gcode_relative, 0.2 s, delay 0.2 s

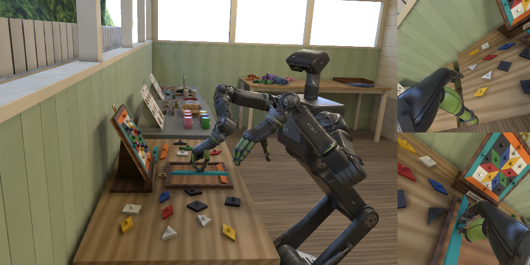R 528 3 87, 1 1 -100, 94 -33 1, 5, tips 15 36 124, 24 56 125, 6 57 125, -10 43 56, -22 42 51. L 450 376 262, 0 0 -100, -100 0 0, 96, tips 15 12 123, 21 -106 124, 4 -106 125, -13 -107 122, -28 -104 102. Base. Camera 915 1416 666, -25 -93 -27, -97 25 3

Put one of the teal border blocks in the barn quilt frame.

T1 G91 G1 X0.4 Y0.5 Z-0.3 A0.0 B0.0 C0.0 S0.0
T2 G91 G1 X0.5 Y0.7 Z-0.5 A-0.1 B0.1 C0.0 S96.0
